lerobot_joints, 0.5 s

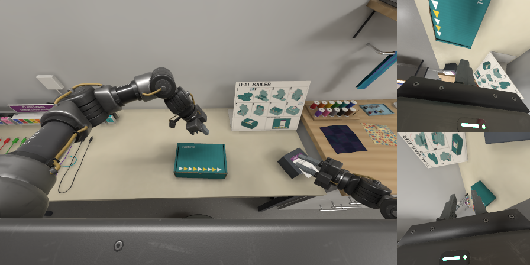R joints 13 85 -80 106 32 22 -18, 386 -427 199, 69 62 -36, -43 -4 -90, 35. L joints 72 15 -79 92 -68 -8 69, 503 -32 247, -1 -50 -87, 100 -3 0, 0. Torso joints 942. Base. Head 0 55. Camera 122 0 787, 57 0 -82, 0 -100 0
{"right_j1.pos": 13.4, "right_j2.pos": 84.6, "right_j3.pos": -80.5, "right_j4.pos": 105.7, "right_j5.pos": 31.9, "right_j6.pos": 21.9, "right_j7.pos": -18.1, "right_grip.pos": 32, "left_j1.pos": 71.7, "left_j2.pos": 14.8, "left_j3.pos": -78.9, "left_j4.pos": 92.1, "left_j5.pos": -67.9, "left_j6.pos": -7.9, "left_j7.pos": 68.6, "left_grip.pos": 0, "t1.pos": 941.9, "forward.pos": 0.0, "left.pos": 0.0, "turn_left.pos": 0.0, "pan.pos": 0.0, "tilt.pos": 55.0}

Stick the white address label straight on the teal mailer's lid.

{"right_j1.pos": -0.1, "right_j2.pos": 75.9, "right_j3.pos": -76.2, "right_j4.pos": 70.8, "right_j5.pos": 72.7, "right_j6.pos": 46.3, "right_j7.pos": 4.4, "right_grip.pos": 37, "left_j1.pos": 71.7, "left_j2.pos": 14.7, "left_j3.pos": -79.0, "left_j4.pos": 92.0, "left_j5.pos": -67.9, "left_j6.pos": -8.0, "left_j7.pos": 68.5, "left_grip.pos": 0, "t1.pos": 941.9, "forward.pos": 0.0, "left.pos": 0.0, "turn_left.pos": 0.0, "pan.pos": 0.1, "tilt.pos": 55.0}
